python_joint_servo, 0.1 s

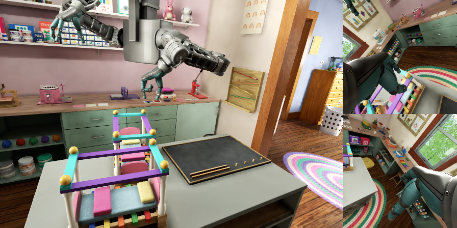R joints 112 15 -91 92 -104 85 -102, 544 49 517, 0 0 -100, 100 0 0, 96, tips 15 -12 123, 21 106 124, 4 106 125, -13 107 122. L joints -18 68 22 112 102 -79 -56, 402 402 303, 0 0 -100, -36 93 0, 26, tips 15 -18 124, 15 -76 126, 6 -44 74, -10 -41 65. Torso joints 604. Base. Camera 1006 909 507, -79 -51 -34, -56 82 6
right.servo_j([1.962, 0.262, -1.595, 1.613, -1.821, 1.491, -1.778])
right.gripper.move(0.096)
right.move_thumb(0.015, -0.012, 0.123)
right.move_index(0.021, 0.106, 0.124)
right.move_middle(0.004, 0.106, 0.125)
right.move_ring(-0.013, 0.107, 0.122)
left.servo_j([-0.309, 1.189, 0.386, 1.958, 1.781, -1.384, -0.983])
left.gripper.move(0.026)
left.move_thumb(0.015, -0.018, 0.124)
left.move_index(0.015, -0.076, 0.126)
left.move_middle(0.006, -0.044, 0.074)
left.move_ring(-0.010, -0.041, 0.065)
torso.move(0.604)
base.move(0.000, 0.000, 0.000)

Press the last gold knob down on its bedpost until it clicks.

left.servo_j([-0.323, 1.183, 0.505, 1.918, 1.818, -1.496, -1.004])
left.gripper.move(0.029)
left.move_thumb(0.015, -0.016, 0.124)
left.move_index(0.015, -0.077, 0.125)
left.move_middle(0.006, -0.044, 0.075)
left.move_ring(-0.010, -0.041, 0.066)
